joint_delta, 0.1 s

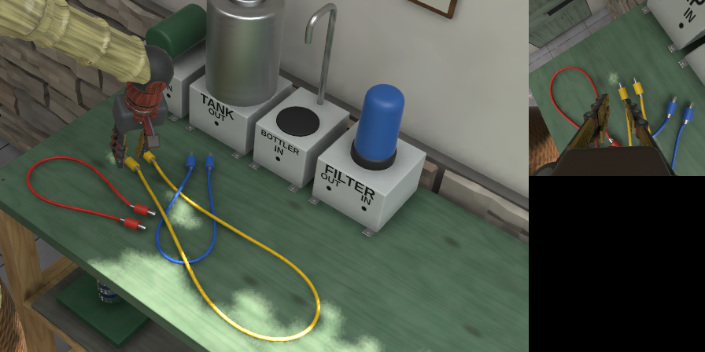R joints 33 -4 48 89 24 50 -93, 494 -197 72, 16 27 -95, 70 -71 -9, 32. Torso joints 105. Camera -573 -788 1229, 68 20 -71, 34 -94 7

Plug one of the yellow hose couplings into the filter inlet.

R477517496476449504420500
